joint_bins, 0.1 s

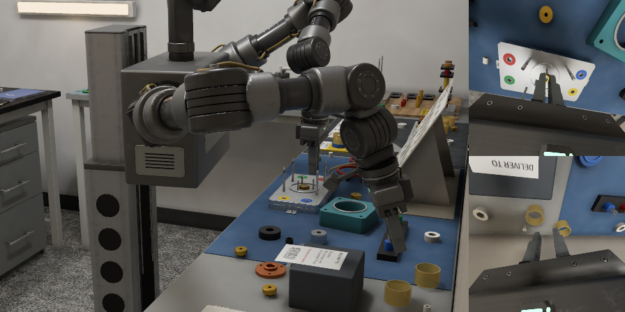R joints 120 58 -114 98 -74 8 120, 565 -442 101, 29 6 -96, -17 99 1, 24. L joints 126 3 -111 124 -55 20 21, 376 36 78, 0 0 -100, -15 -99 0, 7. Torso joints 578. Base. Camera 502 -1555 566, -19 94 -28, 98 20 0

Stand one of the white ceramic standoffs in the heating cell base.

126 126 124 121 131 120 147 57 129 128 128 128 128 129 128 20 126 128 128 128
